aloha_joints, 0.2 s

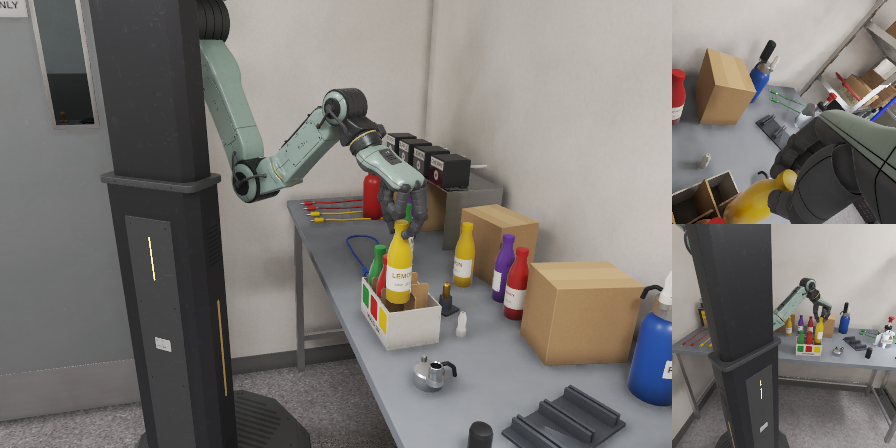R joints 110 21 110 -1 -92 1, -111 -569 259, -1 -4 -100, -36 -93 5, 14, tips 20 39 148, 31 70 149, 8 75 149, -14 52 67. Torso joints 757. Base. Camera -1008 -778 590, 88 34 -33, 36 -93 0
[1.923, 0.373, 1.920, -0.011, -1.601, 0.017, 0.12, 0.020, 0.039, 0.148, 0.031, 0.070, 0.149, 0.008, 0.075, 0.149, -0.014, 0.052, 0.067, 0.757, 0.000, 0.000, 0.000]

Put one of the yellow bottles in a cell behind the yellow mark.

[1.920, 0.332, 1.896, -0.016, -1.530, 0.018, 0.00, 0.022, 0.060, 0.140, 0.029, 0.057, 0.145, 0.008, 0.065, 0.145, -0.014, 0.051, 0.067, 0.757, 0.000, 0.000, 0.000]
